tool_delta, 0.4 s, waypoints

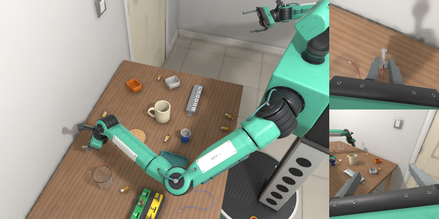R 453 842 1292, -97 9 -23, -25 -33 91, 110. L -340 1085 666, -54 84 5, 9 0 100, 21. Base. Camera 1162, 0 78 63, 100 0 0

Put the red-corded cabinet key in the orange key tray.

R500500500 L547459426496499507479 B500500500
